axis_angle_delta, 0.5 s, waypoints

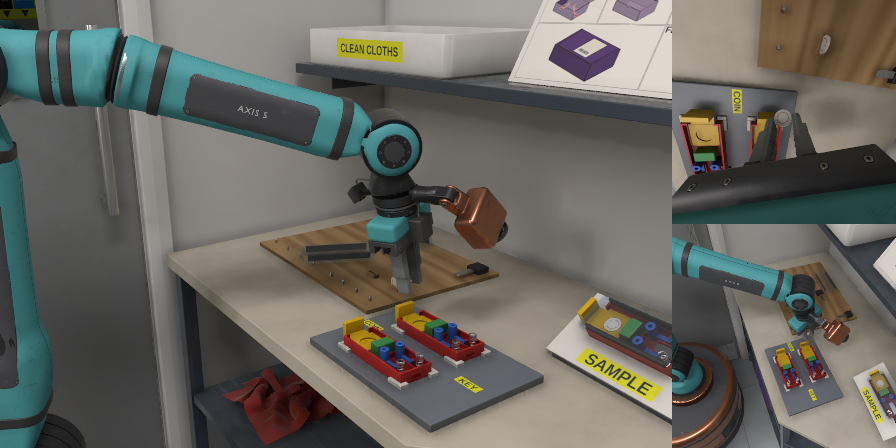R 597 -232 73, 19 -1 -98, 93 33 18, 22. Camera -48 -973 482, 54 78 -31, 82 -57 -2

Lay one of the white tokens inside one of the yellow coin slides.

position: -1.8 -5.5 -0.4; rotation: 0.12 0.46 -0.88 23.6; gripper: 2.1
